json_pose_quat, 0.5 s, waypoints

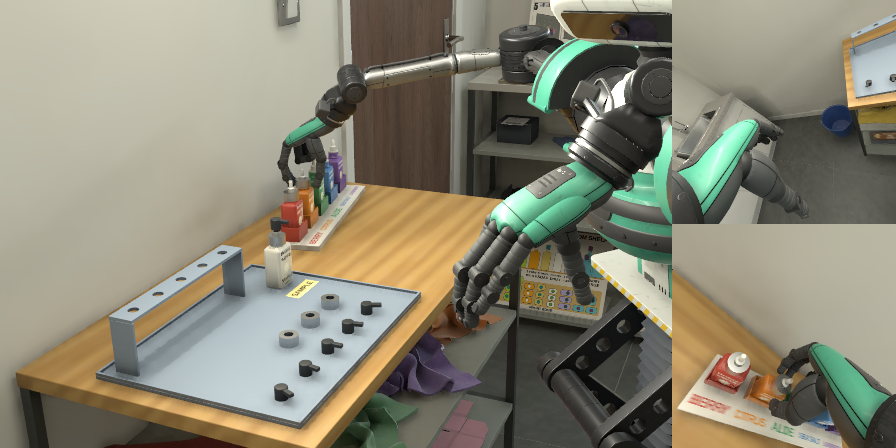R 466 -606 104, -2 0 -100, 85 -52 -1, 38, tips 15 20 124, 24 73 125, 6 73 125, -10 40 62, -22 40 56. L 370 364 274, 0 0 -100, -100 0 0, 96, tips 15 12 123, 21 -106 124, 4 -106 125, -13 -107 122, -28 -104 102. Base. Camera 653 1094 636, -14 -93 -34, -99 16 -3
{"right": {"position": [0.466, -0.606, 0.104], "rotation": [0.004, -0.871, -0.490, 0.008], "gripper": 0.038, "thumb": [0.015, 0.020, 0.124], "index": [0.024, 0.073, 0.125], "middle": [0.006, 0.073, 0.125], "ring": [-0.010, 0.040, 0.062], "little": [-0.022, 0.040, 0.056]}, "left": {"position": [0.370, 0.364, 0.274], "rotation": [0.001, 0.707, -0.707, 0.000], "gripper": 0.096, "thumb": [0.015, 0.012, 0.123], "index": [0.021, -0.106, 0.124], "middle": [0.004, -0.106, 0.125], "ring": [-0.013, -0.107, 0.122], "little": [-0.028, -0.104, 0.102]}, "base": [0.000, 0.000, 0.000]}

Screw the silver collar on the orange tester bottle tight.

{"right": {"position": [0.467, -0.608, 0.104], "rotation": [0.004, -0.591, -0.807, 0.002], "thumb": [0.015, 0.021, 0.124], "middle": [0.007, 0.073, 0.125], "ring": [-0.010, 0.040, 0.066], "little": [-0.022, 0.040, 0.059]}}
